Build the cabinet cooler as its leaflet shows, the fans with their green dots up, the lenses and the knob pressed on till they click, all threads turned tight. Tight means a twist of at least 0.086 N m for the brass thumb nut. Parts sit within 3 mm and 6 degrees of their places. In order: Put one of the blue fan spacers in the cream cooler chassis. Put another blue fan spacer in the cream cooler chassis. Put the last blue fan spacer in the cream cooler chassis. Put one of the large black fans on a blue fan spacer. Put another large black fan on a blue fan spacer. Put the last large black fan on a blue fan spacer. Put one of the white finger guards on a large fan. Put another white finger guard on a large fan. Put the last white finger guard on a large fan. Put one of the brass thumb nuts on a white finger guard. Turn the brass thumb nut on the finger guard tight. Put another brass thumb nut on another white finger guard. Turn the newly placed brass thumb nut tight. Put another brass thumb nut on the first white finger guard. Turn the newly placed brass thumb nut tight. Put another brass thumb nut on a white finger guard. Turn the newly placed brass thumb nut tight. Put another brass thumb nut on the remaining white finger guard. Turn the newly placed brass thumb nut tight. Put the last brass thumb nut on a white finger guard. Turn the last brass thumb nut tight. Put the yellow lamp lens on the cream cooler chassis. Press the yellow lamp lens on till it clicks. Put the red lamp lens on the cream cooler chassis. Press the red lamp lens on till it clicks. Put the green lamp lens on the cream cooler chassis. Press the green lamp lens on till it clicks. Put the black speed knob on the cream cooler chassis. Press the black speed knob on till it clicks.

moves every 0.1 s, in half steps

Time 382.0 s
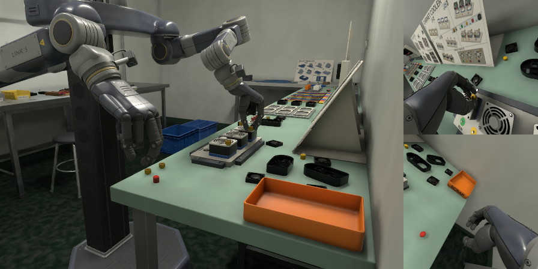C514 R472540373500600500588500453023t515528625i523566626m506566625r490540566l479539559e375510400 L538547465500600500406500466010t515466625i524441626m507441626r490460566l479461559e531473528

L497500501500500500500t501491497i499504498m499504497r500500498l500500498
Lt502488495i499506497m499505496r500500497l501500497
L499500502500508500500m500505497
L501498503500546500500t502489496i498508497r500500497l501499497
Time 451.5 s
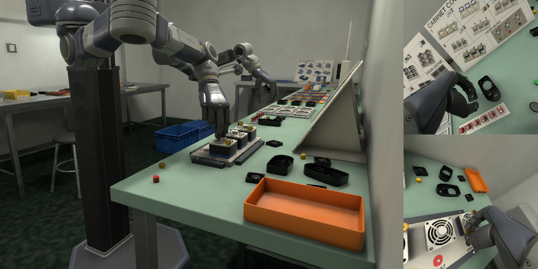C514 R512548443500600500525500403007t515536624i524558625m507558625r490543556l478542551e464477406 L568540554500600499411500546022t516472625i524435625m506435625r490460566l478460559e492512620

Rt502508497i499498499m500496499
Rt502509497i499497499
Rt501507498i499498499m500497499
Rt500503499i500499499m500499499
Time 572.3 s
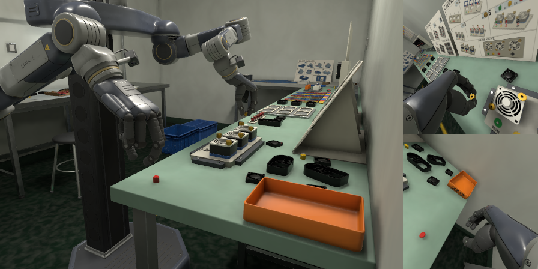C514 R472540372499600500588501453024t515528625i524566626m507566626r490540566l479539559e381522401 L536541489500600500410500456007t515464624i524442625m507442625r490457556l478458551e535470551

L449494407500508500500e490510401
L450496406498510499500e476498399
L452498407498510499500e468488405
L459506421499508502500e469498421
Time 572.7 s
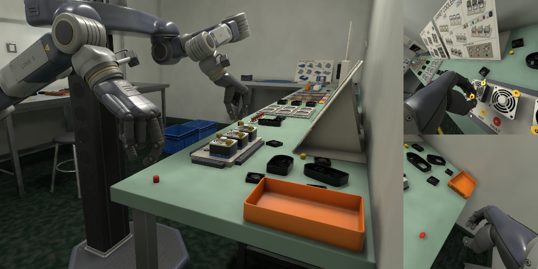C514 R472540372499600500588501453024t515528625i524566626m507566626r490540566l479539559e381522401 L525541468500600500407500462007t515464624i524442625m507442625r490457556l478458551e531470528

L467516441499508502500
L483518469
L494512491
L499506502
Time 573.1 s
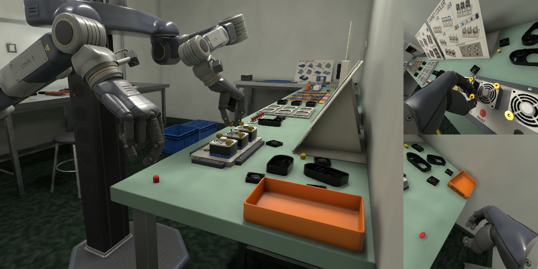C514 R473540373499600500588501453024t515528625i524566626m507566626r490540566l479539559e382522401 L522544461500600500406500465007t515464624i524442625m507442625r490457556l478458551e527472520

hold
hold
L501500503
hold
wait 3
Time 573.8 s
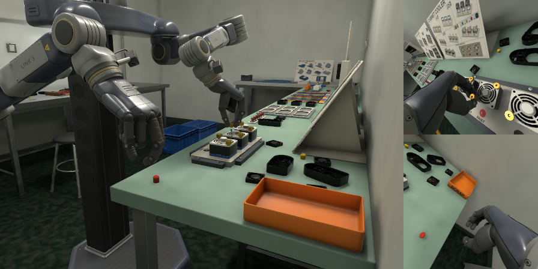C514 R473540372499600500588501453024t515528625i524566626m507566626r490540566l479539559e381522401 L522545461500600500406500465007t515464624i524442625m507442625r490457556l478458551e528473520

Lt500489497m499507497
L499500504
hold
L499498504
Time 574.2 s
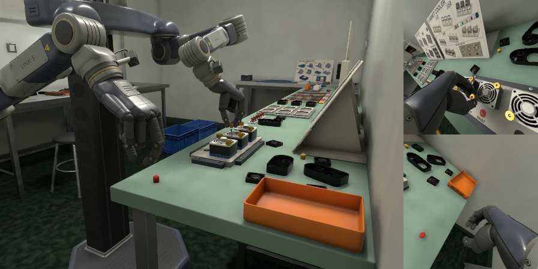C514 R473540372499600500588501453024t515528625i524566626m507566626r490540566l479539559e381522401 L522545462500600500406500465007t515464624i524442625m506442624r490457556l478458551e528473520

hold
hold
L501504503
L501510503
L499512504
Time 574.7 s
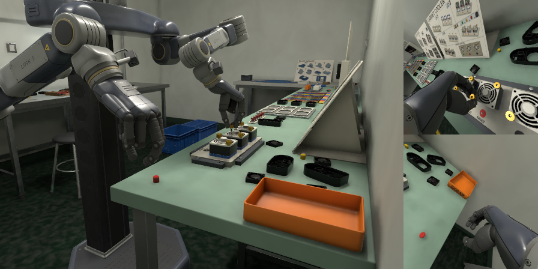C514 R472540372499600500588501453024t515528625i524566626m507566626r490540566l479539559e381522401 L522546462500600500406500465007t515464624i524442625m506442624r490457556l478458551e528473520

L498508503
L499504502
hold
hold
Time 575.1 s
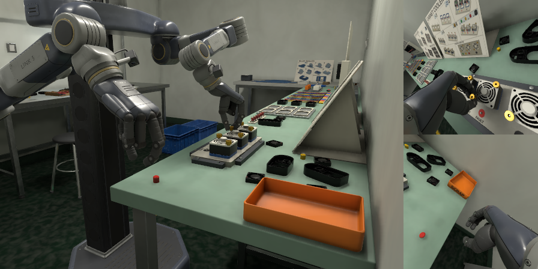C514 R472540372499600500588501453024t515528625i524566626m507566626r490540566l479539559e381522401 L522547462500600500406500465007t515464624i524442625m506442624r490457556l478458551e528474520

L501500503498548499500e510480531
L501500503498594499500
L499498504500608500500e527474588
L501500503500608500500
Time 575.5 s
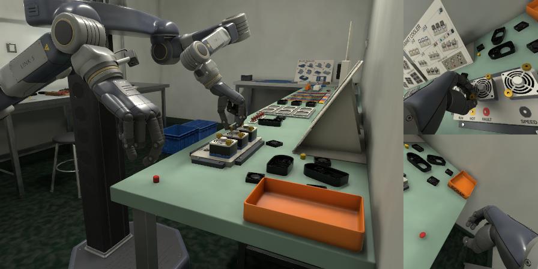C514 R472540373499600500588501453024t515528625i524566626m507566626r490540566l479539559e381522401 L522547462500600500402500520006t515464624i524442625m506443624r490457556l478458551e532469532

L501500503500610500500e521488608
L501500503500608500500
L499500502498592499500e504494580
L499500502497574501500t499488496m500504498e496482555
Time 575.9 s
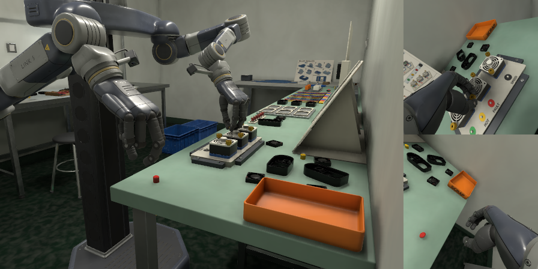C514 R473540373499600500588501453024t515528625i524566626m507566626r490540566l479539559e381522401 L522547462501600501444500583006t516464624i524442625m506443624r490457556l478458551e535467553

L501500503499566502500
L501500503500564500500
L501500503500560500500
L502500501500558500500e511544522
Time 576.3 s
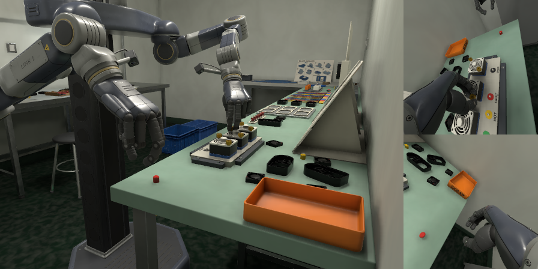C514 R472540372499600500588501453024t515528625i524566626m507566626r490540566l479539559e381522401 L523547462500600501489499599006t515464624i524442625m506442624r490457556l478458551e535469560

L502500501500558500500
L500500500498564499500
L499500502497572501500e512586489
L499500502500580500500
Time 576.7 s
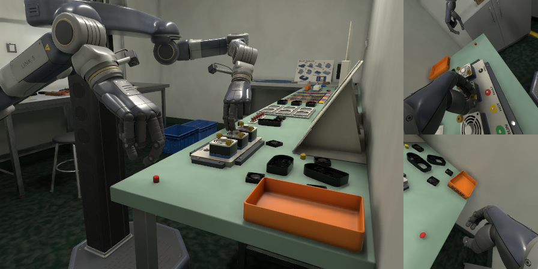C514 R473540373499600500588501453024t515528625i524566626m507566626r490540566l479539559e382522401 L523547462500600500537500593006t515464624i524442625m506443624r490457556l478458551e538485562

L500500500501592498500e506558438
L500500500501604498500
L499500502500610500500e494524392
L497500501502610501500
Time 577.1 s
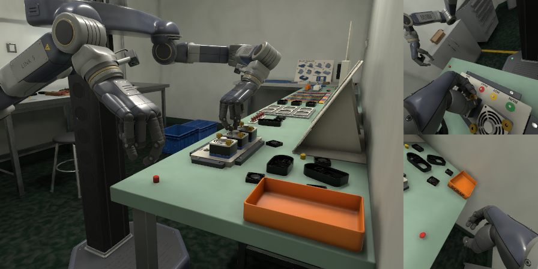C514 R473540373499600500588501453024t515528625i524566626m507566626r490540566l479539559e381522402 L523547462500600499591500542006t515464624i524442625m506443624r490457556l478458551e538494546

L497500501503610499500t498488496e474490378
L497500501501604498500
L497498501501566498500
hold
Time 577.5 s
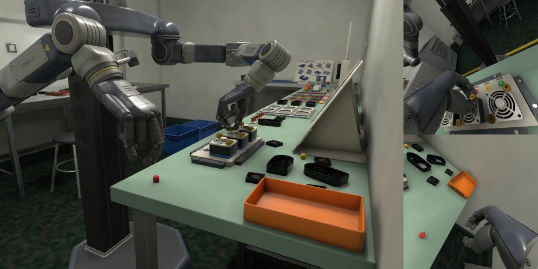C514 R473540372499600500588501453024t515528625i524566626m507566626r490540566l479539559e382522401 L523547462499600499597500476006t515464624i524442625m506443624r490457556l478458551e533493526

hold
hold
Lt499491497i499504499m500503499
Lt500497499i500501500m500501500
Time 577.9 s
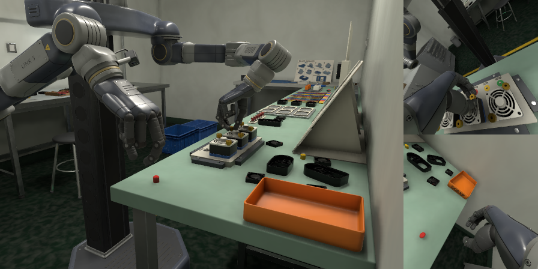C514 R473540373499600500588501453024t515528625i524566626m507566626r490540566l479539559e381522401 L523548462500600499597500474006t515464624i524442625m506443624r490457556l478458551e532493525

L496498502501502498500t500501500i500499500m500499500
Lt500502500i500498500m500498500
Lt499503500i500497500m500496500
Lm500497500
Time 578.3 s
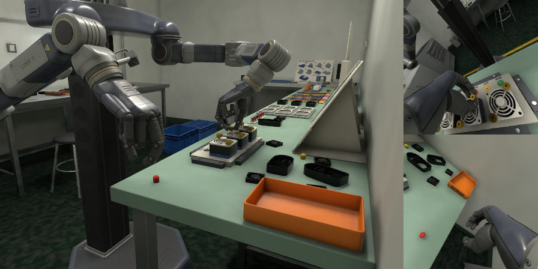C514 R472540372499600500588501453024t515528625i524566626m507566626r490540566l479539559e381522401 L523547462500600500596500473012t515467625i524440625m506441624r490457556l478458551e532493525

Li500498500m500499500
Lt500501500i500500499r500501501l500500501
Li500499500m500499501r500502504l500502504
Ll501503504
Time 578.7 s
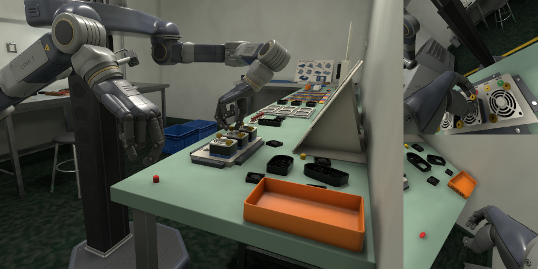C514 R472540372499600500588501453024t515528625i524566626m507566626r490540566l479539559e381522401 L523547462500600500596500473015t515468624i524438625m506439625r490459558l478459553e532493525

Lr500501507l500501504e498518496
Lm500499500r500501505l500500502e497530498
L499500504500470500500r500501504l500500502e509520526
L499500504500426500500r500500502e525512570
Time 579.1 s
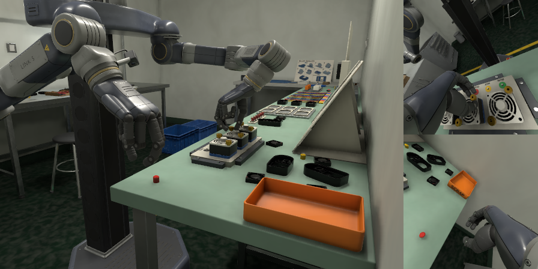C514 R472540372499600500588501453024t515528625i524566626m507566626r490540566l479539559e381522402 L523548462500600500599500490016t515469624i524438625m506438625r490460564l478460556e533497527

L501498506500398500500r500500502l501500502
L499498504498390499500
L498498503497390501500l500500502
L498496503497390501500e505500603
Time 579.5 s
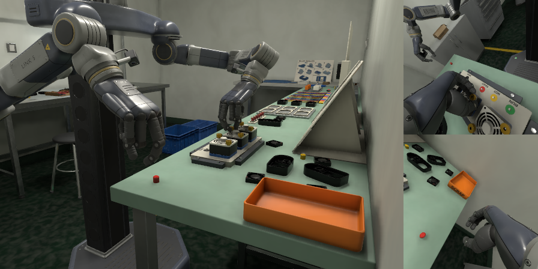C514 R473540373499600500588501453024t515528625i524566626m507566626r490540566l479539559e381522401 L523548462501600501575499566016t515469624i524438625m506437625r490460566l478460558e538501550

L498496503497400501500e502474583
L496496502497414501500l501500501e501430559
L499498502497422501500e498390532
L498500503500430500500
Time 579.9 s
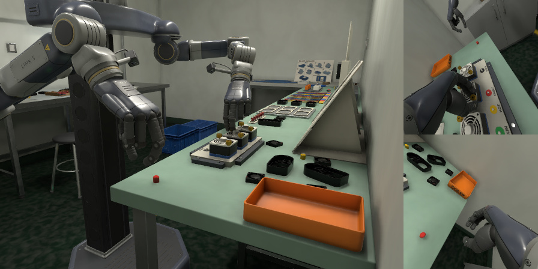C514 R472540373499600500588501453024t515528625i524566626m507566626r491540566l479539559e381522402 L523547462501600500519499598016t515469624i524438625m506438625r490460566l478461559e538486563

L498500503500436500500e489414495
L499500502497440501500e485418480
L499498502499442502500e483422469
L496498502499440502500
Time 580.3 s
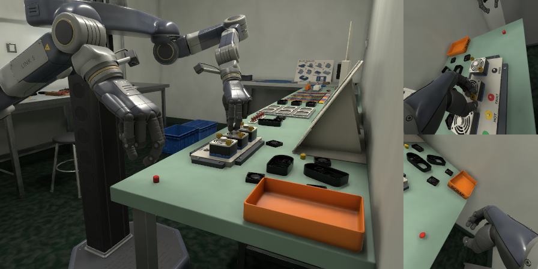C514 R473540373499600500588501453024t515528625i524566626m507566626r490540566l479539559e382522401 L523547462500600500475500597016t515469624i524438625m506438625r490460566l479460559e534467559

L496498502500438500500
L499498502500436500500e498492457
L500498500498424499500
L500498500498406499500e492502415
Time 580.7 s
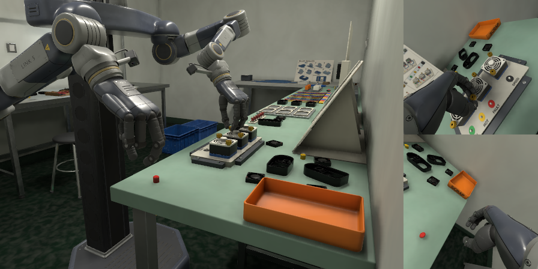C514 R473540373499600500588501453024t515528625i524566626m507566626r490540566l479539559e381522401 L522547462500600500428500569016t515469624i524438625m506438625r490460566l479460559e533465549

L498498499500394500500e484504395
L498498499500390500500
L499500502500390500500e475522398
L498502503500390500500
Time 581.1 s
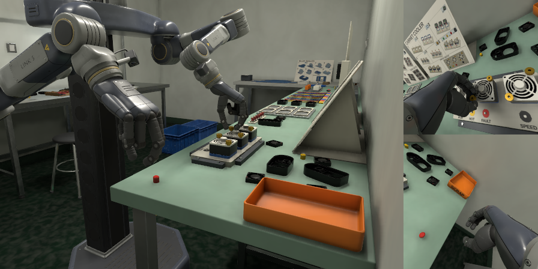C514 R472540372499600500588501453024t515528625i524566626m507566626r490540566l479539559e382522401 L523547462501600499400501494016t515469624i524438625m506438625r490460566l479460559e529467528

L497500505502414501500e477526434
L495500504502460501500
L498500503502490501500
hold
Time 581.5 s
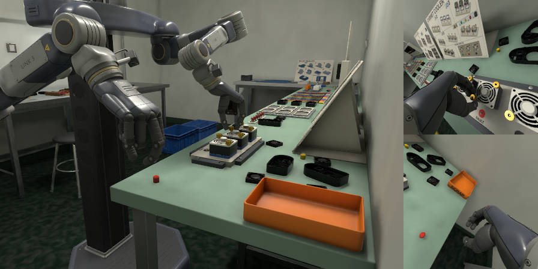C514 R473540373499600500588501453024t515528625i524566626m507566626r490540566l479539559e382522401 L522547462500600500406500466016t515469624i524438625m506438625r490460566l479460559e527470519

hold
hold
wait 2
Lt500495500i500504500m500504500
hold
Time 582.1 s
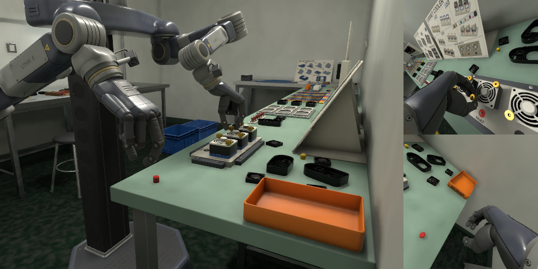C514 R472540372499600500588501453024t515528625i524566626m507566626r490540566l479539559e382522401 L522547462500600500406500466012t515467625i524439625m506439625r490460566l479460559e527470519

Lt500495500i500504500m500504500
Lt500498499i499500500m500501500
Lt501494498i499501499m500502499r500500499l500500499
Lt501490497i499503499m500504498r500500497l500500497
L501500503500524500500t501490497i499504499
L501500503500568500500i500505499m500505498r500500497e518478548
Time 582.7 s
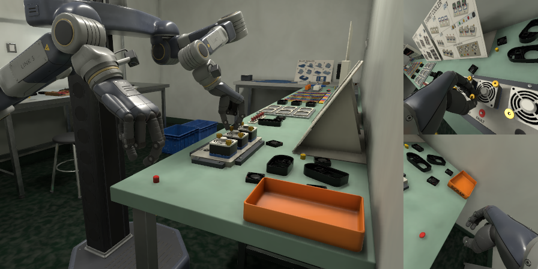C514 R472540372499600500588501453024t515528625i524566626m507566626r490540566l479539559e382522401 L522547462500600500404500473008t515464624i523441625m506441625r490460563l479460557e527470520

L499498504498600499500t500490497r500500497l501499498
L499498504498608499500m500505498l501499498e527476596
L501500503500608500500t501488496m500505498r500500497l501499498e522482602
L501500503500610500500t501486495i499505498m500506497r500500497l500500498
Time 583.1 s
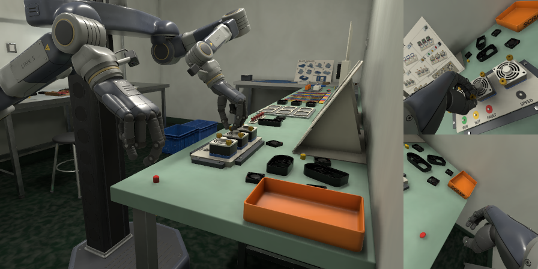C514 R473540373499600500588501453024t515528625i524566626m507566626r490540566l479539559e382522401 L522547462500600500413500549007t515464624i524442625m506441625r490460561l479459555e532465540

L501498503500600500500l500500498e511498594
L501498503499582502500r500499497l500500498
L499500502499568502500e501500549
L499500502499562502500
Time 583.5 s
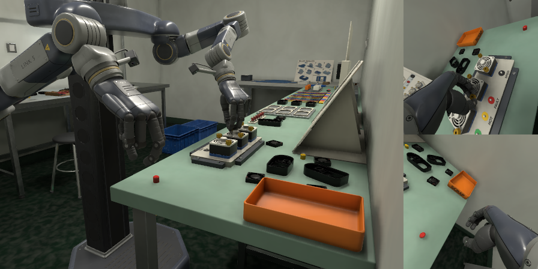C514 R473540373499600500588501453024t515528625i524566626m507566626r490540566l479539559e382522401 L522547462500600501461499592006t515463624i524442625m506441625r490459557l479459552e534464556

L500498500499560502500t501488496r499499499l500499499
L500498500498558499500
L500498500498556499500
L500500500500560500500t501487496r500498499
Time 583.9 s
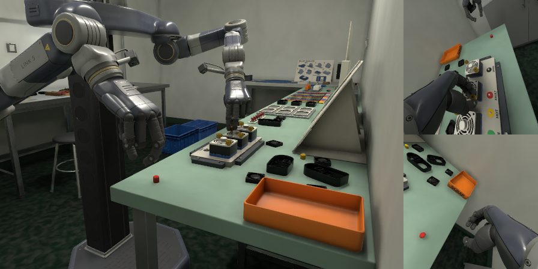C514 R473540373499600500588501453024t515528625i524566626m507566626r490540566l479539559e382522401 L523547462500600500504500600007t515464624i524442625m506441624r490458556l478458551e536473562

L500498500500568500500
L499498502500576500500
L499500502500586500500e507566454
L500500500500598500500
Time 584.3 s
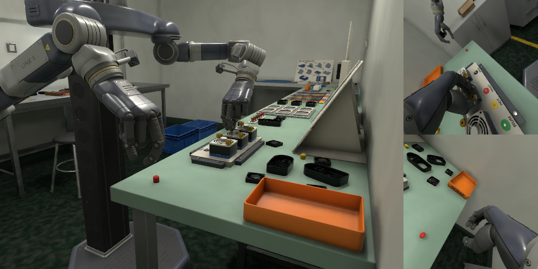C514 R473540373499600500588501453024t515528625i524566626m507566626r490540566l479539559e381522401 L523547462500600500557500582007t516464624i524442625m506442624r490457556l478458551e538491559

L497498501503606499500e497528404
L497498501503610499500
L497498501503612499500e479496382
L497498501501612498500
